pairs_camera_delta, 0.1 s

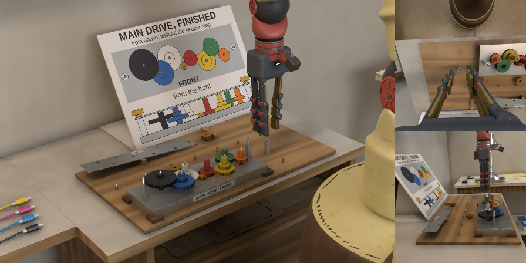R 165 -20 1525, 3 91 42, -80 28 -53, 31. Camera 732, -3 -90 -43

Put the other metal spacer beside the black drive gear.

position x=-1 y=+2 z=+2
